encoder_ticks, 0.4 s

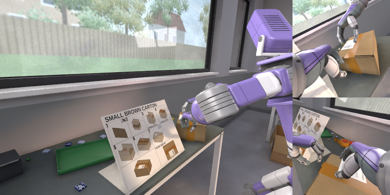R joints 75 42 -61 121 43 -58 54, 473 1 148, -4 39 -92, 91 40 13, 48, tips 15 15 124, 21 78 125, 4 78 125, -13 79 121. L joints 99 67 -106 134 5 -36 81, 429 109 106, 20 -27 -94, -84 46 -30, 28, tips 15 -25 125, 21 -68 126, 4 -68 125, -13 -69 121. Torso joints 404. Base. Camera 81 956 477, 60 -77 -22, -78 -62 2
2900,2525,1360,3429,2542,1392,2658,48,15,15,124,21,78,125,4,78,125,-13,79,121,3171,2815,843,3568,2100,1643,2974,28,15,-25,125,21,-68,126,4,-68,125,-13,-69,121,404,0,0,2048

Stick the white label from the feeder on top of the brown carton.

2965,2590,1400,3390,2699,1407,2565,75,15,2,124,21,91,125,4,92,125,-13,92,122,3307,2827,823,3601,2260,1627,2907,74,15,-2,125,21,-91,125,4,-92,125,-13,-92,121,404,0,0,2048
